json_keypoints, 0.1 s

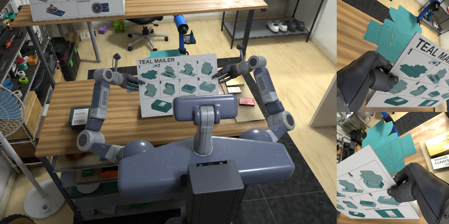R 617 -194 1076, -4 90 -43, 84 -20 -51, 0, tips 15 40 124, 19 53 125, 4 53 125, -12 54 121, -27 49 108. L 615 186 1076, -3 -90 -43, -84 -22 51, 0, tips 16 -40 123, 21 -52 125, 4 -52 125, -12 -53 121, -26 -50 109. Base. Camera -466 149 1926, 71 -6 -71, -11 -99 -2
{"right": {"points": [621.9, -302.8, 1127.1, 608.3, -192.4, 1080.8, 625.1, -196.4, 1070.7], "thumb": [15.0, 40.3, 124.0], "index": [18.8, 53.1, 124.5], "middle": [4.3, 52.6, 125.4], "ring": [-12.1, 53.7, 121.0], "little": [-27.5, 49.0, 108.4]}, "left": {"points": [618.7, 294.3, 1127.5, 606.9, 184.0, 1080.6, 623.6, 188.3, 1070.5], "thumb": [15.9, -39.8, 123.1], "index": [20.6, -52.5, 125.3], "middle": [4.4, -52.4, 124.9], "ring": [-12.2, -53.5, 121.2], "little": [-26.2, -49.7, 108.5]}, "base": [0.0, 0.0, 0.000]}

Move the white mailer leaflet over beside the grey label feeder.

{"right": {"points": [625.6, -302.8, 1130.1, 612.3, -192.3, 1084.0, 629.6, -196.4, 1073.7], "thumb": [17.9, 62.0, 113.8], "index": [19.4, 40.2, 118.7], "middle": [4.9, 44.1, 121.1], "ring": [-11.8, 51.7, 120.2], "little": [-27.3, 48.8, 108.4]}, "left": {"points": [623.2, 293.9, 1132.7, 610.6, 184.6, 1083.8, 627.4, 189.0, 1073.8], "thumb": [18.0, -60.0, 114.2], "index": [19.7, -39.1, 119.7], "middle": [4.8, -46.6, 121.5], "ring": [-12.0, -51.6, 120.5], "little": [-25.3, -49.6, 108.5]}, "base": [-0.1, 0.0, 0.000]}
